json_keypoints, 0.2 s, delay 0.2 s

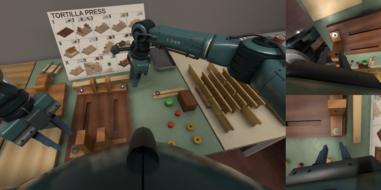R 522 40 86, -7 21 -98, 94 33 0, 37. L 251 215 141, -14 -36 -92, 92 -38 1, 33. Base. Head 0 51. Camera 105 0 503, 63 0 -78, 0 -100 0
{"right": {"points": [529.8, 15.0, 203.0, 495.0, 30.2, 85.7, 548.6, 49.0, 86.0]}, "left": {"points": [267.8, 258.1, 251.6, 275.0, 204.8, 141.1, 226.1, 225.1, 140.8]}, "base": [0.0, 0.0, 0.000], "head": [0.000, 0.889]}

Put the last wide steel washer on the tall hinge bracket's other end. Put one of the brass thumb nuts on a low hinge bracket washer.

{"right": {"points": [521.0, -72.9, 181.0, 487.1, -55.3, 63.8, 542.4, -41.8, 63.7]}, "left": {"points": [282.7, 215.3, 318.2, 288.9, 161.8, 207.7, 247.5, 194.4, 202.4]}, "base": [-0.1, 0.0, 0.000]}
